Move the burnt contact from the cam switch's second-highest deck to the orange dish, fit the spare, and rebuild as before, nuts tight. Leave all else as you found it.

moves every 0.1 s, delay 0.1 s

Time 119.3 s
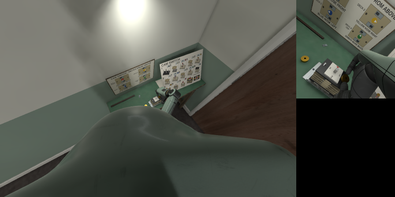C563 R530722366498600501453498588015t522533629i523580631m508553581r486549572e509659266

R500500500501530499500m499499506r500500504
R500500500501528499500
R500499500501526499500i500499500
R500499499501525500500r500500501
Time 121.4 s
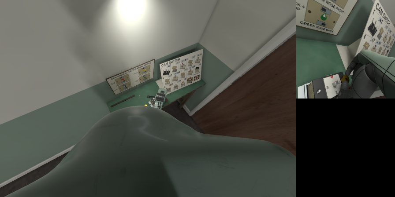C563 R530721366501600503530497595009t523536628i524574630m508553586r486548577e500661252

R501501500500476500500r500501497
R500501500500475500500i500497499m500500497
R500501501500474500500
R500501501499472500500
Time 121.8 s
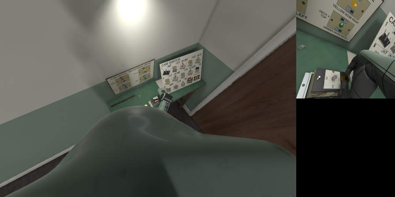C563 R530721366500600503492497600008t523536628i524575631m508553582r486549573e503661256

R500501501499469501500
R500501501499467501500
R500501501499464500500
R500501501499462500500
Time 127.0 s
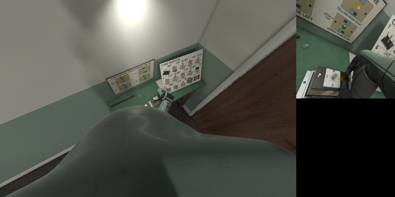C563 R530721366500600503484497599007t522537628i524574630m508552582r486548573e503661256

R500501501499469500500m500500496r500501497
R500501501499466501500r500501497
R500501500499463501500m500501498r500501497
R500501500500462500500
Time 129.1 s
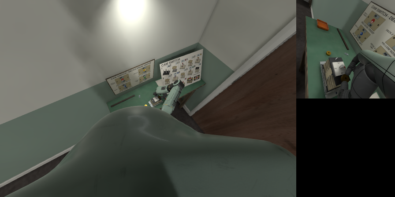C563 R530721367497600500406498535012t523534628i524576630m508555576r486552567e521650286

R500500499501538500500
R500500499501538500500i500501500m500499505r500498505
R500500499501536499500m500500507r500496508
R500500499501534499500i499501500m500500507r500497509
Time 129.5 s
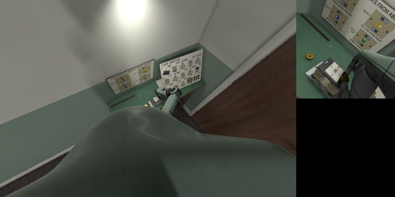C563 R530721366498600502442498581014t523533628i524578630m508554577r486552568e512658269

R500500499501532500500m500500507r500499507
R500500499501529500500m500499506
R500500499500528499500m500499505r500500503
R500500500500526499500m500500502
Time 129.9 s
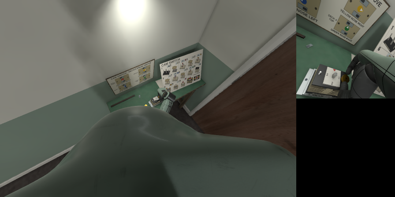C563 R531722366499600502487497599014t523533628i523579630m508553587r486549578e504660257

R499499500501524499500m500500501
R499499500501524499500
R500500499500524499500
R500500500500523499500
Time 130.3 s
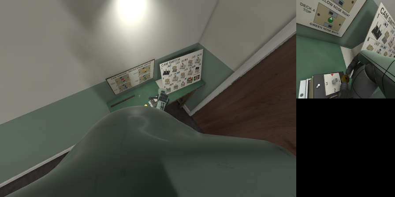C563 R531721366500600503526498597014t523533628i523579630m508553589r486548580e500661252

R499500500500516500500
R499500500500506500500
R500500500500501499500
hold
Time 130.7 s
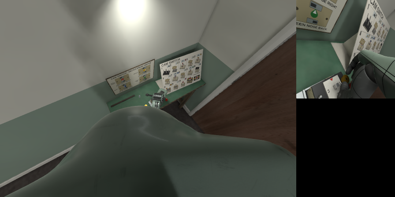C563 R531721366501600502548497588014t523533628i523579630m508553589r486548580e500661252

R500500500500500500500i500499500
R500500500t499504500i500496500
R500500500500499500500t500505500i501495500
Rt500504500i501495500
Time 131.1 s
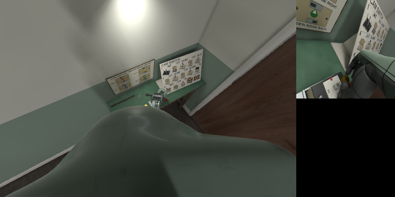C563 R531721366501600502548497588011t522535628i523577631m508553589r486548580e500661252

R500500500500499500500t500498500i500498500
R500500500500494500500t500500499i500498499r500500499
R500501500500486500500t500503498i500496497m500500497r500500497
R500501500500480500500t500506498i501494497m500500496r500500496
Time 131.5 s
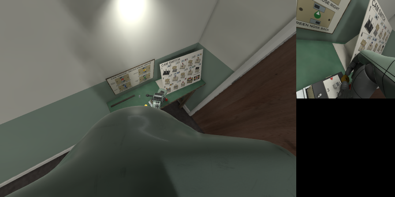C563 R530721366501600503541497591010t522535628i524575631m508553589r486548579e500661251

R500500500500477500500
R501500500500477500500t500505499i501494498m500500496r500500497
R501500501500476500500i501493498m500500496r500500497
R500500501500475500500t500505499m500500496r500500497
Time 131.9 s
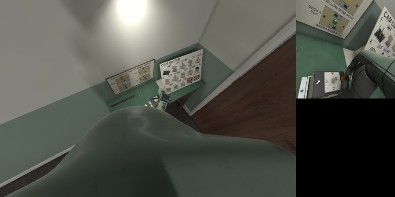C563 R531721366501600503507497600008t523537628i524575630m508553584r486549575e501661253

R500501501500474501500i501493497m500500496r500501497
R500501501499472501500t500505498m500500496r500501497
R500501501499469500500
R500502501500467500500m500501497r500501497
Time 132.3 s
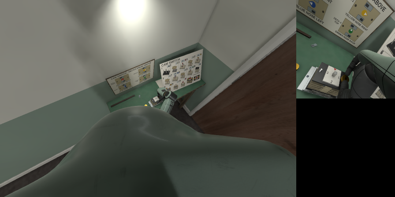C563 R530721366499600502465497594008t523537628i524574631m508553578r486549571e506660261

R499502500500464500500
R499501500499462500500
R499501500499462500500r500502499
R499502500499462500500
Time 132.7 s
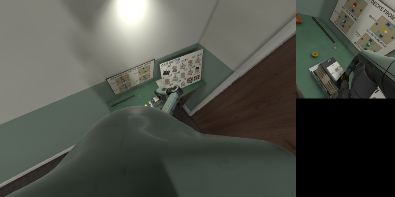C563 R530721367498600502421497561008t523537628i524574631m508554576r486550568e515656275

R499502500499462500500
R499501500499464500500
R500501500499470500500
R500501500499479500500
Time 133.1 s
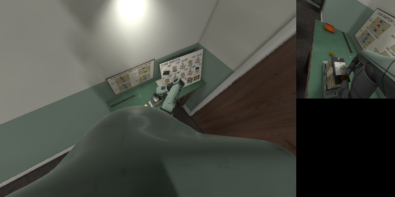C563 R530721367497600501400497509008t523537628i524574631m508554576r486552568e523646292

R500501500499490499500
hold
hold
R500501500500501500500t500503499i501496498
R500502500500502500500t500501500i500499500
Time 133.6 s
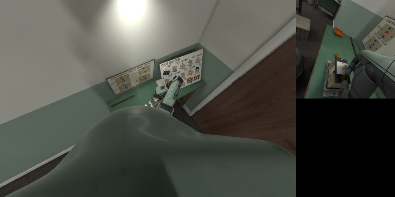C563 R530721367497600500400497496008t523537628i524574631m508554576r486552568e525642299

R501502500500509500500t500499500i500501500
R501501500500518500500
R501501500500527500500t500498500i500501500
R501501499500535500500t500498500i499501500
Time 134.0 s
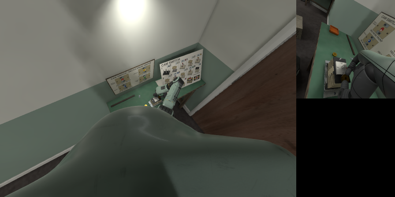C563 R530721367497600500400497509009t523536628i524576631m508554576r486552568e524645294

R501501499500539500500t500497500i499503500
R501500499501539500500
R501500499501539499500t500499500m500500501r500500501
R500500499501539499500t500500501i500501500m500499506r500498505
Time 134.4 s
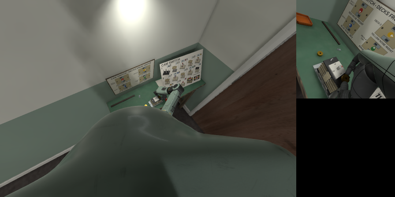C563 R530721366498600501420497561014t523533628i523578631m508554576r486552568e517654277

R500499500501536500500m500498509r500499506
R500499500501534500500m500498509r500499506
R500499500501532500500m500500507r500499506
R500499499501530499500r500498505
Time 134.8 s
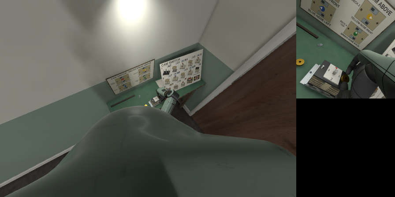C563 R531722366499600502464498593013t523533628i523579631m508552585r486551574e507659263

R500499499501529499500r500498504
R499499500501527500500m500500501
R500499500501525500500
R500499500501524499500
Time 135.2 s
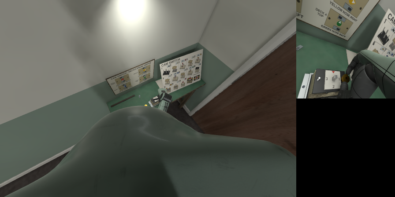C563 R531722366499600502507498600014t523533629i523579631m508552589r487548579e502661254

R499499500501523499500
R499499500501523499500
R500499500500517499500
hold
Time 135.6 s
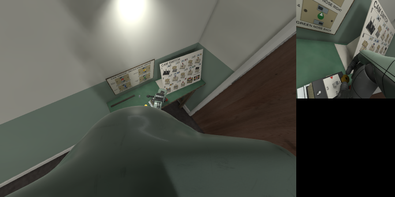C563 R530721366501600503543497590014t523533629i523579631m508552589r487548579e500661251

R500500500500501500500
hold
R500500500
hold
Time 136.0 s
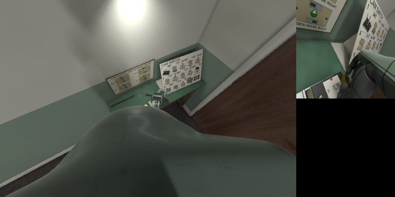C563 R530721365501600503548497588014t523533629i523579631m508552589r487548579e500661251

Rt499502500i500497500
Rt500505500i501495500
R500500500500499500500i501495500
Rt500499500i501494500
R500500500500497500500i500499499
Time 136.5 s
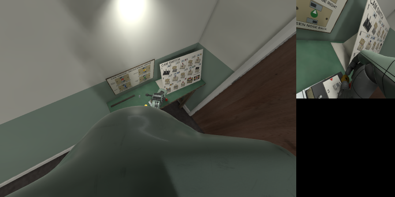C563 R531721366501600503547497588009t522536629i524576631m508552589r487548579e500661252

R500501500500490500500t500502499i500497498m500500499r500500499
R500501500500483500500t501505498i501495497m500500496r500500496
R500500500500479500500t500505498
R500500500500477500500i501494497m500500496r500500496
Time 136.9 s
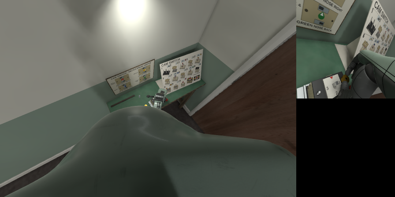C563 R531722366501600503534497594009t523536628i524574630m508552588r487548578e500661251

R500500500500476500500t500504498m500500496r500500497
R500500501500475500500t500506498i501493497m500500496r500500497
R500500501500474500500i501493498m500500496r500501497
R500500500500473501500m500500496r500501497
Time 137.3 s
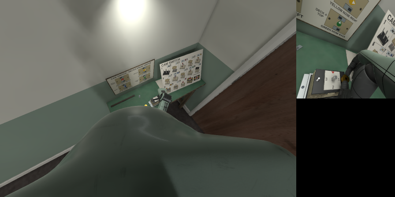C563 R530721366500600503497497600008t522536628i524574630m508552582r487548573e502661255

R500500500499471501500m500500496r500501497
R500501501499468500500r500501497
R500501501500465500500m500501498
R500501501500463500500
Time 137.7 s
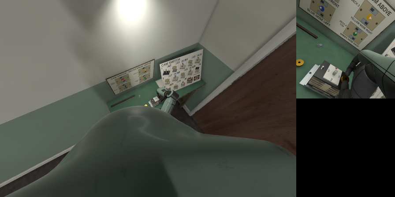C563 R530721366499600502454497589008t522536628i524573630m508552577r486550569e509659265

R500501501499462500500m500501499r500502499
R500501501499462500500
R500501501499462500500
R500501500499462500500
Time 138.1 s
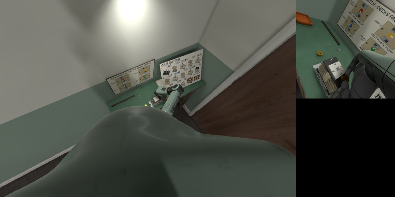C563 R530721367498600502413497548008t522536628i524574630m508554576r486552568e518653281

R500501500499467500500
R500501500499474500500
R500501500499485499500
R500501500499495499500
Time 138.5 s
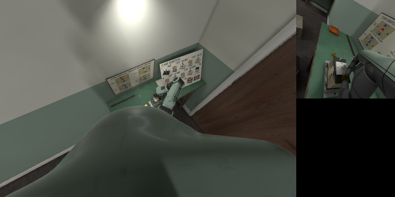C563 R529721366496600501400496500008t522536628i524574631m508554576r486552568e525643297

hold
hold
Rt501503499i501496499
R501501500500502500500t500501500i500499500
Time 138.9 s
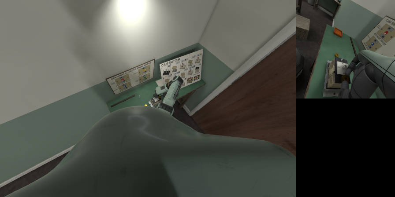C563 R529721367497600500400497496008t522536628i524574631m508554576r486552568e525642299

R501501500500509500500t500499500i500501500
R501501500500517500500
R501501500500527500500t500498500i500501500
R501501500500535500500i500501500
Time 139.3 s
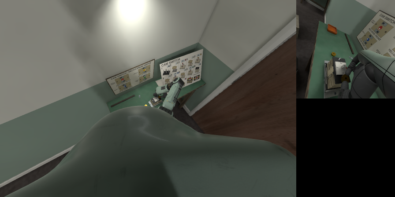C563 R530721367497600500401497515010t522536628i524575631m508554576r486552568e524645294

R501501499500538500500t500497500i499503500
R501500499500538500500
R501500499500538500500t500499500
R500500499501538499500t500501500i500502499m500499504r500498504
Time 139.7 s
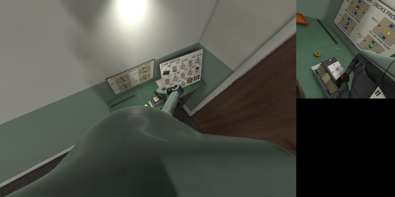C563 R530721367498600501425498566014t522532628i523578631m508554576r486552568e517654278

R500500499501536499500m500500507r500499506
R500500499501535500500i500501500m500500507r500499506
R500500499501532499500m500500507r500499506
R500500499501529499500m500499506r500498505
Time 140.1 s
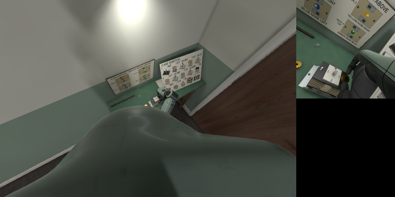C563 R531722366498600502471498596014t522533628i523580630m508553583r486550574e507659263

R500500500501527499500m500499505r500498505
R499500500501526499500m500500503r500499503
R499499499500525499500
R499499499500524500500
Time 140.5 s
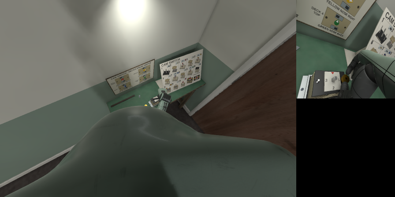C563 R530722366500600502512498599013t522534628i523580631m508552589r487548580e502661254

R500500500501523500500
R500500500500523499500
R499500500500516499500
hold
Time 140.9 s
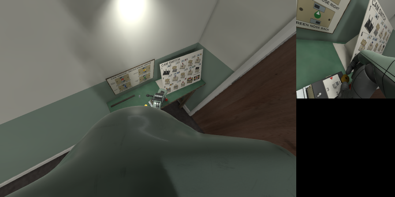C563 R531721366501600502546497589014t522534628i523580631m508553589r487548580e500661252

hold
R500500500500500500500
hold
R500500500i500499500
Rt500504500i500496500
Rt501505500i501495500
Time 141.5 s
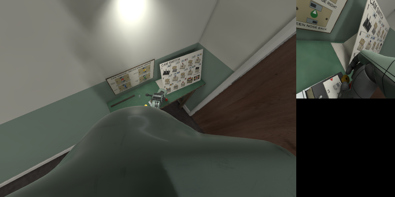C563 R530721366501600503548497588013t522534628i523579631m508553589r487548580e500661252

R500500500500499500500t501502500i501495500
R500500500t500498500i500499500
R500500500500493500500t500501499i500498499m500500499r500500499
R500500500499486500500t500504498i500496497m500500496r500500497
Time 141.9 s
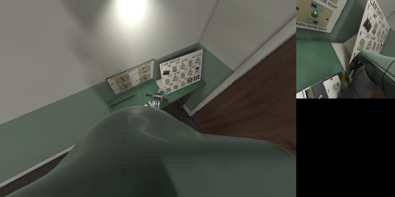C563 R530721366501600503546497589011t522535629i524576631m508553589r487548580e500661251

R501500500500481500500r500500496
R500500501500478500500i501496498m500500496r500500496
R500500501500476500500t501503499i501495498m500500496r500500497
R500501501500475500500t501504499m500500496r500500497
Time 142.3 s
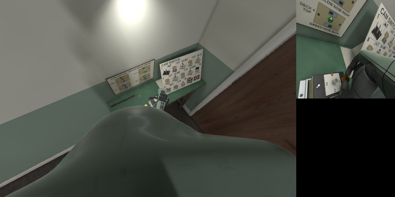C563 R530721366501600502516498599008t522537628i524575630m508553585r487548575e501661253

R500501500500475500500t500505498i501494498m500500496r500501497
R500501500500474500500m500500496r500501497
R500501501500472500500m500500496r500501497
R500501501499469501500m500500497r500501497
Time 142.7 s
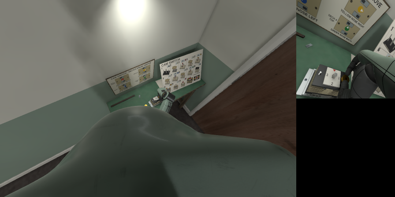C563 R530721366500600503476497597008t523537628i524574630m508553579r487549571e504660258

R500501501499467501500m500501497r500501497
R500501501499464500500
R500501501499463500500i501494498r500502498
R500502501499462500500
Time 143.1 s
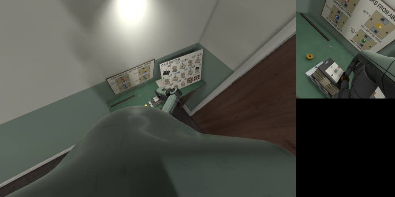C563 R530721366498600502431497572008t523537628i524574630m508554576r487550568e512657270

R500502501499462500500
R499502500499462500500
R499502500499464500500
R499502500499470500500
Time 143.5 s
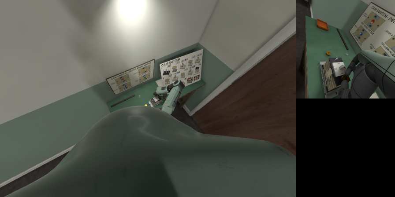C563 R530721367497600502402497522008t523537628i524574630m508554576r486552567e521649288

R500501500499479499500
R500501500499490499500
hold
hold
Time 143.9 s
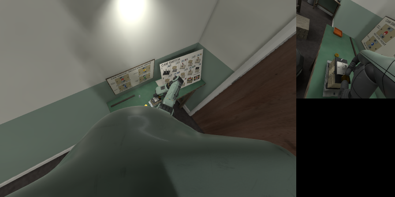C563 R530721366497600501400497496008t523537628i524574630m508554576r486552567e525643298

hold
Rt500503499i501496499
R500502500499502500500t500501500i500499500
R500502500499508500500t500499500i500501500
R501502500500517499500
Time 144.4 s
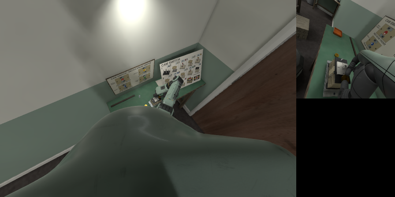C563 R530721367497600500400497497008t523537628i524574630m508554576r486552567e525642298

R501502500500527499500t500498500i500502500
R500501499500535500500t500498500
R501500499500538500500t500497500i499502500
R501500499500539500500i499502500
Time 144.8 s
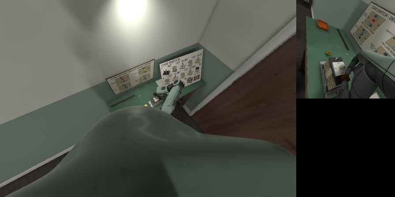C563 R530721367497600501406497535011t523535628i524577630m508554576r486552567e521650286

R501501499501539500500t500499500
R500501499501539500500i500501500m500499506r500498505
R500500499500537499500t500501501i500501500m500498509r500498506
R500500499500535499500m500499510r500499506
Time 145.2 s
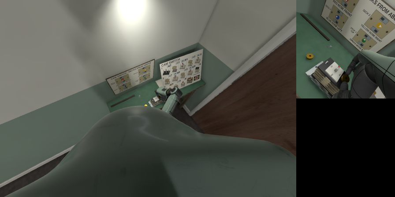C563 R530722366498600502441497581014t523533628i523578630m508553577r487551568e512658269

R500500499501532499500t499500501m500500507r500499507
R500499499501529499500m500501505r500499506
R500499499501528500500r500499505
R500500499501527500500r500499502
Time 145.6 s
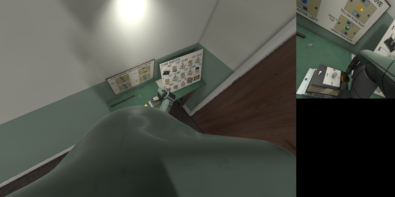C563 R531722366499600502486498599013t522533629i523579630m508552588r487549577e504660258

R499500499501525499500
R499499500501524499500
R500500500500524499500
R500500500500523499500
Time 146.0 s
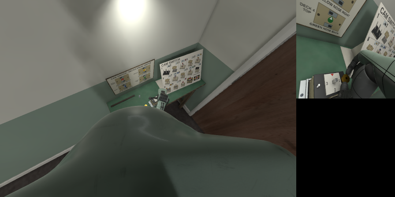C563 R531721366500600503526497597014t522533629i523579630m508553589r487548579e500661252

R499500500500516499500
hold
R500499500500501500500
hold
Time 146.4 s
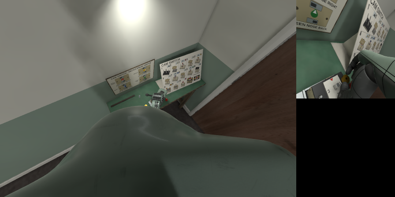C563 R531721366501600502548497588014t522533629i523579630m508553589r487548579e500661252

Rt500501500
Rt500504500i500496500
R500501500500499500500t500505500i500495500
hold
